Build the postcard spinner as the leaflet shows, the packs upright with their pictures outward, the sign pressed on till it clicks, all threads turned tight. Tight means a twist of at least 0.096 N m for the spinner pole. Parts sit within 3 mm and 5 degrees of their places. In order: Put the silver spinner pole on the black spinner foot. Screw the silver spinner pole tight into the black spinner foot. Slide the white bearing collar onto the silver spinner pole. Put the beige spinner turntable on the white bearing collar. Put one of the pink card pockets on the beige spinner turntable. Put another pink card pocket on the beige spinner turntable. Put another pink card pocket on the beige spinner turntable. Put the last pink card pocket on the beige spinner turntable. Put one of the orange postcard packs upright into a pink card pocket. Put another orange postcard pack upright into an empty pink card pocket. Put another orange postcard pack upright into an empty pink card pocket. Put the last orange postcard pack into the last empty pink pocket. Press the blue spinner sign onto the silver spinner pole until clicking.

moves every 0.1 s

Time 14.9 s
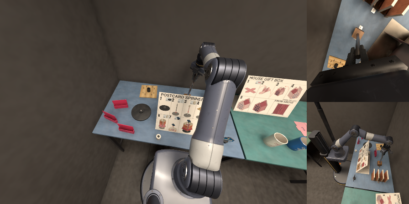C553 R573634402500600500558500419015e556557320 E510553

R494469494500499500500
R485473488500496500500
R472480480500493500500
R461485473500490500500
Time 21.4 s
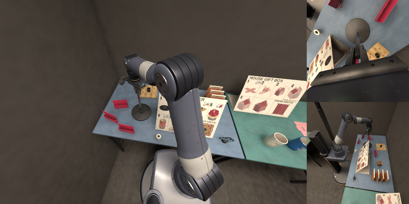C553 R471636368500600500429500571015e512544301 E510553

R501501499501554501500
R501501499501554501500
R501501499501554501500
R501501499501555501500
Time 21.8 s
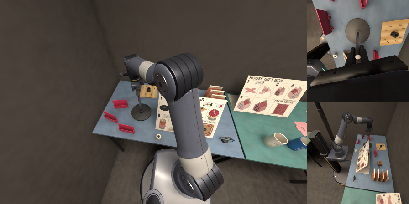C553 R471636368501600499502501600015e512544301 E510553

R501501499502554501500
R501501499502554501500
R501501499502550501500
R501501499502531501500
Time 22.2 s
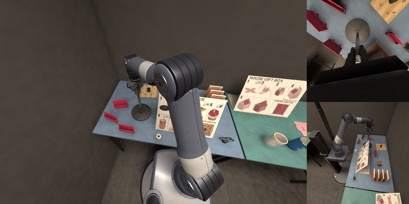C553 R471636368500600500568500573015e512544301 E510553

R501501499501512501500
R501501499501503500500
hold
hold
R501502499501500500512
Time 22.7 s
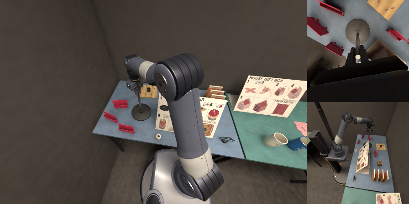C553 R471636368500600500572500570015e512544301 E510553

hold
hold
R501498499
R501498499501496500500
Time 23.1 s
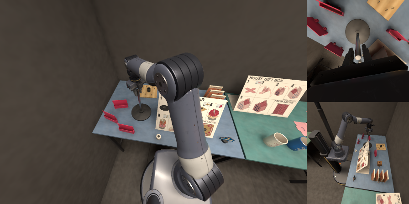C553 R471636368500600500572500570027e512544301 E510553

R501499499500477500500
R501499499500457499500
R501499499500448499500
R501499499500445499500
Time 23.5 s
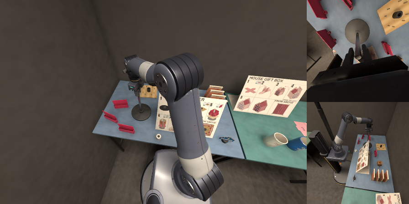C553 R471636368500600501527499596027e512544301 E510553

R501499499500445499500
R501499499500445499500
R501499499500445500500
R501499499500445500500
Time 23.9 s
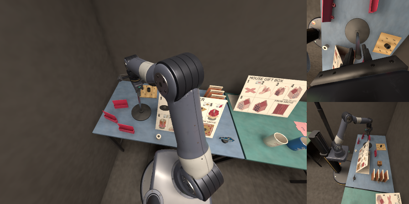C553 R471636368500600501447499585027e513544301 E510553

R501499499500446499500
R501499499500446499500
R501499500500445499500
R501499500500445499500
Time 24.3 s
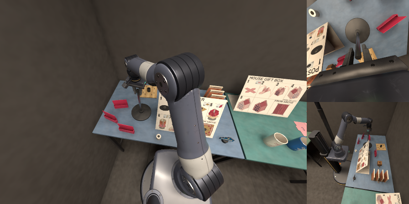C553 R471636368500600501402500520027e513544301 E510553

R501500499500445499500
R501499499500446499500
R501499499500446499500
R501499499500445499500
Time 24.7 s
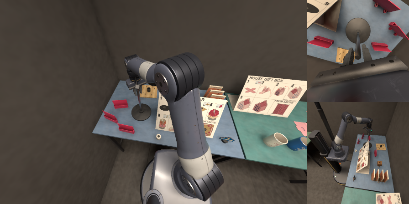C553 R471636368500600501419500442027e513544301 E510553

R501499499500445499500
R501499499500445499500
R500499499500446499500
R500499499500446499500
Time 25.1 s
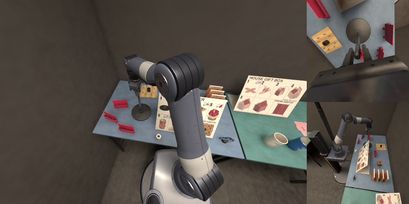C553 R471636368500600501487501401027e513544301 E510553

R501499499500445499500
R501499499500444499500
R501499499500445499500
R501499499500445499500
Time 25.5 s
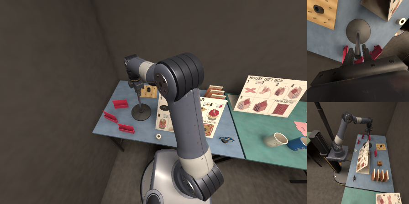C553 R471636368500600501563500423027e512544301 E510553

R501499499500445499500
R501499499500445500500
R501499500500445500500
R501499500500448499500
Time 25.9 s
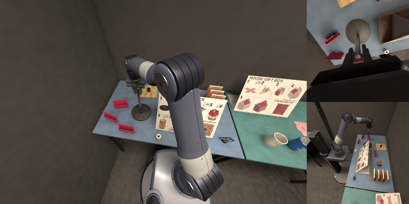C553 R471636368500600501600500494027e513544301 E510553

R501499499500468499500
R501499499500488500500
hold
hold
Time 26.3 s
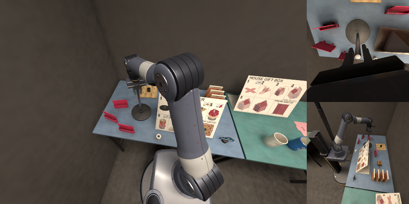C553 R471636368500600500597500523027e513544301 E510553

R501499499500501500473
hold
hold
hold
hold
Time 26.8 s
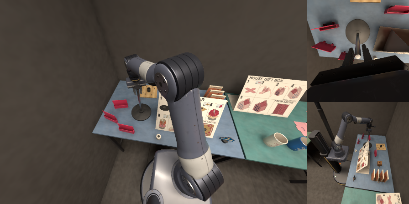C553 R471636368500600500597500522027e513544301 E510553

hold
hold
hold
R501499499500504500500
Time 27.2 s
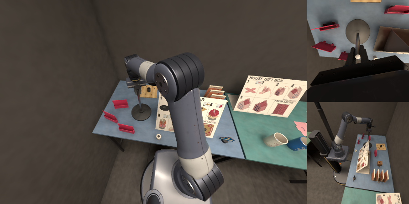C553 R471636368500600500597500522015e513544301 E510553

R501499499501523500500
R501499499501543501500
R501499499500553501500
R501499499500554501500
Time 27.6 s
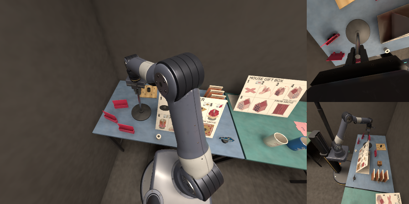C553 R471636368500600500595500470015e513544301 E510553

R501499499501555501500
R501499499501555501500
R501499499501555502500
R501499499501555502500
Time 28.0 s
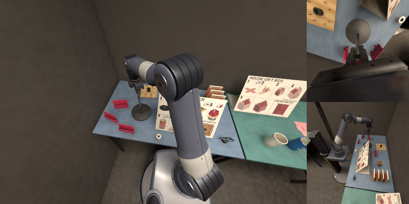C553 R471636368501600500543500410015e512544301 E510553

R501499499501555502500
R501499499501554502500
R501499499502555502500
R501499499502555502500
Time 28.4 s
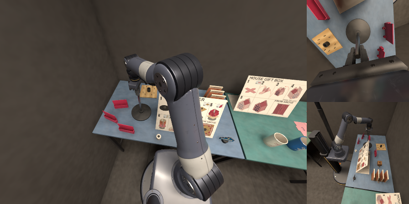C553 R471636368501600499464500407015e512544301 E510553

R501499499502555501500
R501499499502555501500
R501499499502556501500
R501499498501556501500
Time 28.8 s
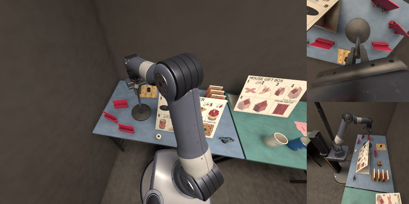C553 R471636368500600500407500464015e512544301 E510553

R501500498501554501500
R501500498501555501500
R501500498501555501500
R501500498501555501500
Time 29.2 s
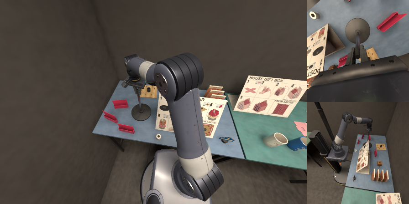C553 R471636368500600500410500543015e512544301 E510553

R500500498501555501500
R500500498501555501500
R500500498501555501500
R500500499501555501500
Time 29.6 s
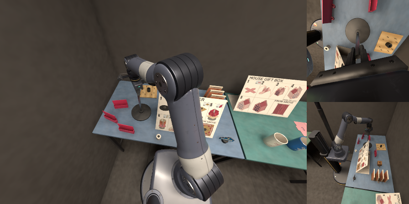C553 R471636368501600500470501595015e512544301 E510553

R500500499502555501500
R500499499502555501500
R500499499502555501500
R500499499502551501500
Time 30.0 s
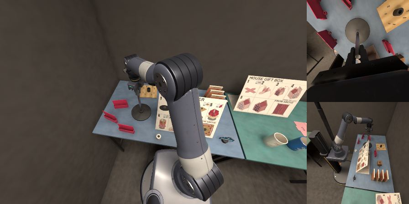C553 R471636368501600499549500587015e512545301 E510553

R500499499502532501500
R500499499502511501500
hold
hold
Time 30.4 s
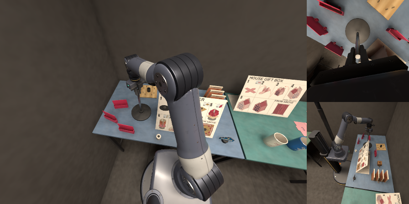C553 R471636368500600499572500569015e512544301 E510553

R500499499502500500512
hold
hold
hold
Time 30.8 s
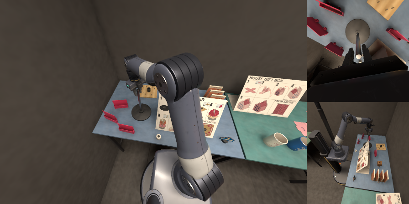C553 R471636368501600500572499569027e512544301 E510553

R502499500500487500500
R501500500500465500500
R501500499500451500500
R501499499500447499500
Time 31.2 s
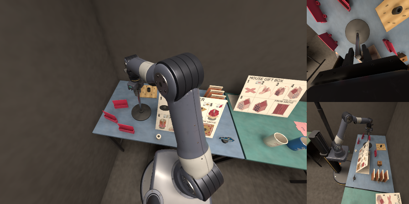C553 R471636368500600501536499593027e513544301 E510553

R501499499500446499500
R501499499500445499500
R501499499500444499500
R501499499500444499500
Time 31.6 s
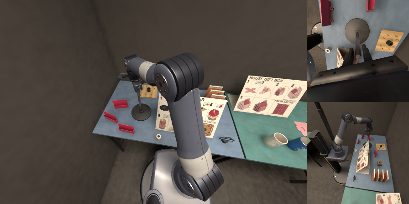C553 R471636368500600501456499590027e512544301 E510553

R501500499500445499500
R501499499500446499500
R501499499500445499500
R501499499499445499500
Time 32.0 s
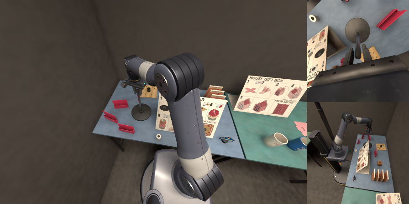C553 R471636368500600501404500530027e513544300 E510553

R501500499499445499500
R501500500500445499500
R501499499500445500500
R501499499500446499500
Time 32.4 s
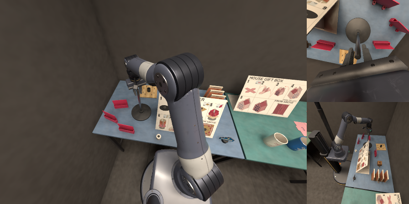C553 R471636368500600501413500450027e513544301 E510553

R501499499500445499500
R500499499500445499500
R501499499500445499500
R501499499500446499500
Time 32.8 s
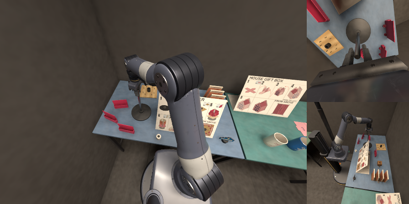C553 R471636368500600501467501405027e512544301 E510553

R501499499500445499500
R501499500500445499500
R501499500500446499500
R501499499500445499500
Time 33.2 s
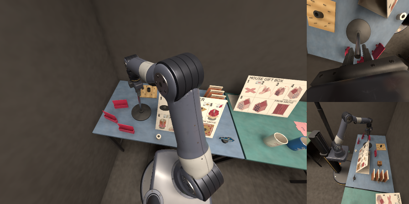C553 R471636368500600501555500417027e512544301 E510553

R501499499500445499500
R501499499500445499500
R501500499500445499500
R501500499500445500500
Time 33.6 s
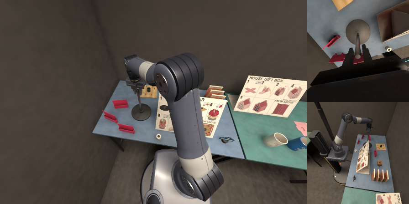C553 R471636368501600501599500484027e512544301 E510553

R501499499500457500500
R501499499500479500500
hold
hold
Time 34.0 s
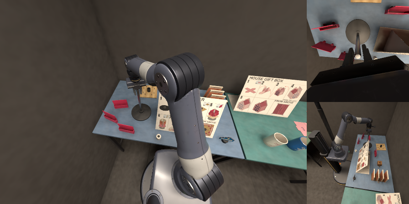C553 R471636368500600501597500523027e513544301 E510553

hold
R501499499500501500473
hold
hold
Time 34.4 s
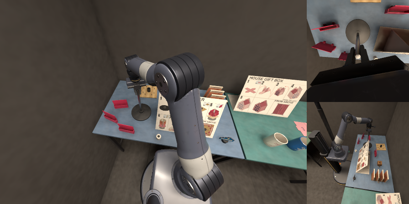C553 R471636368500600501598500522016e513544301 E510553

hold
hold
hold
R501499499500512500500
R501499499500534500500
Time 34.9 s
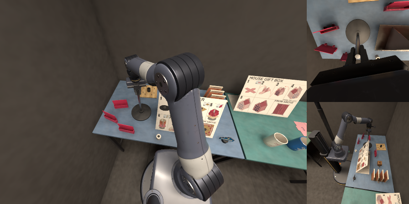C553 R471636368500600501600500508015e513544301 E510553

R501499499500549501500
R501499499500553501500
R501499499500554501500
R501499499500555501500
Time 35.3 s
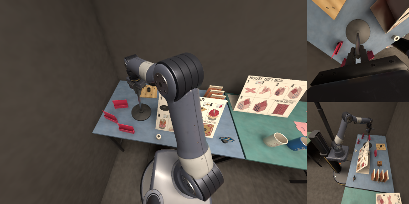C553 R471636368501600500575499434015e512544301 E510553

R501499499501555502500
R501499499501555502500
R501499499501555502500
R501499499501555502500
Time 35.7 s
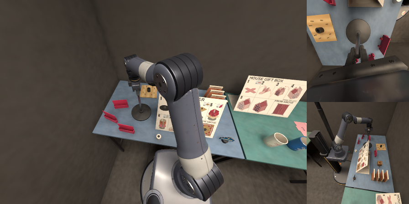C553 R471636368501600500503500400015e512544301 E510553

R501499499501555502500
R501499499502554502500
R501499499502555502500
R501499499501555501500
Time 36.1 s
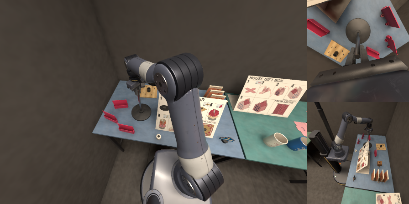C553 R471636368500600500429500429015e512544301 E510553

R501499498501555501500
R501499498501555501500
R501499498501554501500
R501499498501555501500
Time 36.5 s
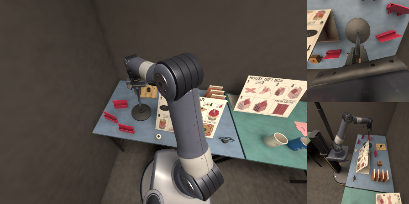C553 R471636368500600500400500503015e512544301 E510553

R501499498501555501500
R501500498501555501500
R501500498501556501500
R500500498501555501500
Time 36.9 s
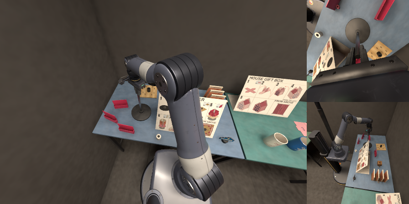C553 R471636368501600500434501575015e512544301 E510553

R500500498501554501500
R500500498501555501500
R500500499501555501500
R500499499502555501500
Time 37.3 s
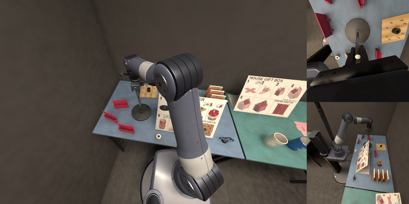C553 R471636368501600499510501599015e512545301 E510553

R500499499502555501500
R500499499502554501500
R500499499502542501500
R500499500502521501500
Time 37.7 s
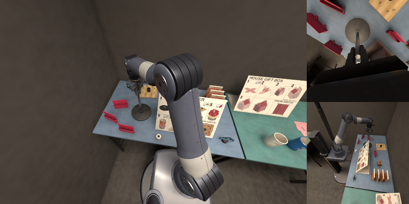C553 R471636368501600499568500574015e512545301 E510553

hold
hold
R500499499502500500512
hold
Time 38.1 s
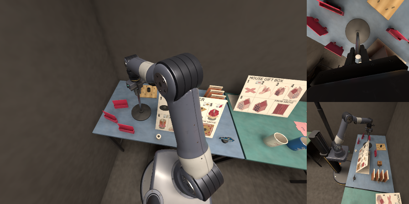C553 R471636368501600500572500569022e512544301 E510553

hold
hold
R502499500500496500500
R501500500500477500500
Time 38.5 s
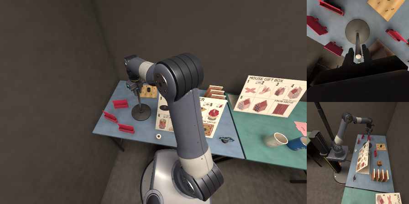C553 R471636368501600500567499574027e512544301 E510553

R501500499500456500500
R501499499500447499500
R501499499500445499500
R501499499500445499500
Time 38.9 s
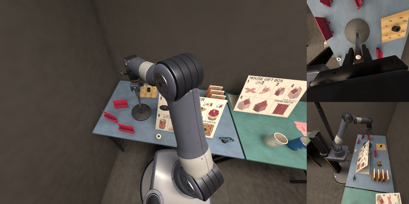C553 R471636368500600501496499600027e512544301 E510553

R501499499500445499500
R501499499500445499500
R501499499500446499500
R501499499500445499500
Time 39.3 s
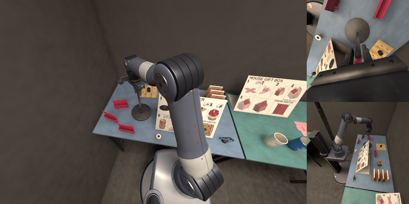C553 R471636368501600501424500565027e512544301 E510553

R501499499499445499500
R501499499499445499500
R501499499500445500500
R501499499500445500500
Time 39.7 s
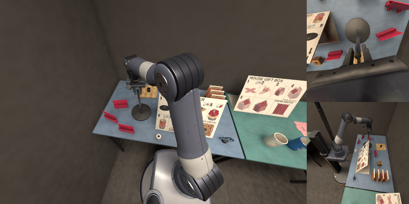C553 R471636368500600501401500489027e513544301 E510553

R501499499500446499500
R501500500500445499500
R501499499500445499500
R501499499500446499500
